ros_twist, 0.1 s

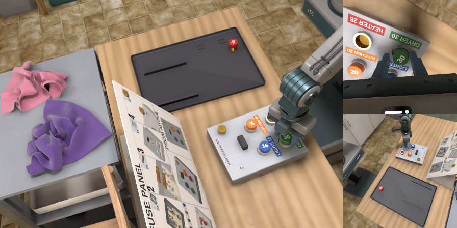R 521 367 63, 0 0 -100, -45 89 0, 41. Camera 906 787 999, -10 -55 -83, -93 34 -11

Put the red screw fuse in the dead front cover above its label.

twist: {linear: {x: 0.000, y: 0.000, z: 0.008}, angular: {x: 0.00, y: 0.00, z: 0.00}}
gripper: {position: 0.045}
